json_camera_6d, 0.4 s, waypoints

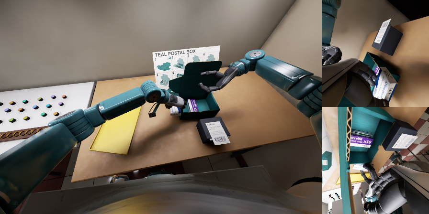R 202 -132 517, -98 -16 11, -15 99 8, 34, tips 15 22 125, 21 71 126, 4 71 125. L 80 2 595, 8 26 96, -100 3 7, 47, tips 15 -13 124, 20 -78 125, 4 -71 124. Base. Head -6 54. Camera 1416, 0 -59 -81
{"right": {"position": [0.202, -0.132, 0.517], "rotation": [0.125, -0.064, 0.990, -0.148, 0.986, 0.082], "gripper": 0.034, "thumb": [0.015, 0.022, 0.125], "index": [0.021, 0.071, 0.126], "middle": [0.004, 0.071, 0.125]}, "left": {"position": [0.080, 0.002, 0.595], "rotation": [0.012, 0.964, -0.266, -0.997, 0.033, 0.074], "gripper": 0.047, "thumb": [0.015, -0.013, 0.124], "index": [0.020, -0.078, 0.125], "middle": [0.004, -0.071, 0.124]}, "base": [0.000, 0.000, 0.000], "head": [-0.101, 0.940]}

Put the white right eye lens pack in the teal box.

{"right": {"position": [0.205, -0.138, 0.505], "rotation": [0.126, -0.065, 0.990, -0.148, 0.985, 0.084], "gripper": 0.034, "thumb": [0.015, 0.022, 0.125], "index": [0.021, 0.071, 0.126], "middle": [0.004, 0.071, 0.125]}, "left": {"position": [0.076, 0.001, 0.592], "rotation": [0.002, 0.964, -0.266, -0.998, 0.018, 0.058], "gripper": 0.031, "thumb": [0.017, -0.028, 0.122], "index": [0.021, -0.067, 0.124], "middle": [0.004, -0.071, 0.124]}, "base": [0.000, 0.000, 0.000], "head": [-0.101, 0.941]}
